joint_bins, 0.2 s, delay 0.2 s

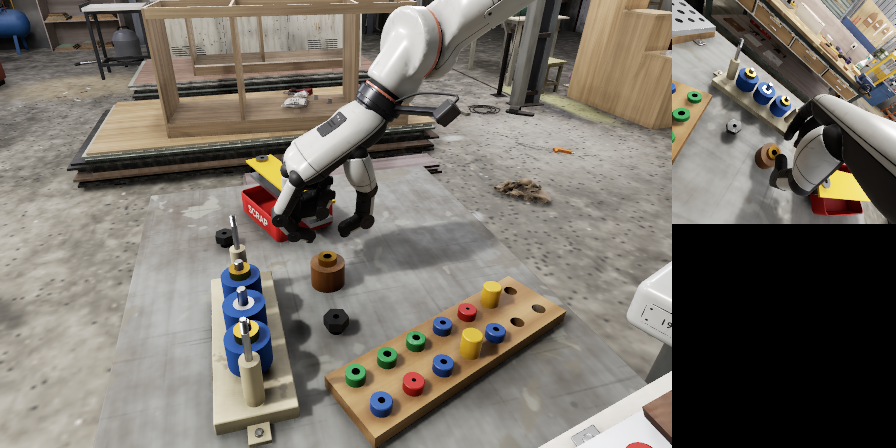R joints 49 17 108 33 33 -73, 522 -398 929, 0 -1 -100, 96 -30 0, 17, tips 24 39 155, 24 94 157, 9 61 105, -14 57 94, -30 55 85. Torso joints 477. Base. Camera 815 68 1284, -48 -71 -52, -83 56 -1

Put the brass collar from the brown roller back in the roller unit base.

128 133 130 139 122 120 32 128 128 128 128 128 128 128 128 128 128 128 128 128 128 128 128 128 128 128
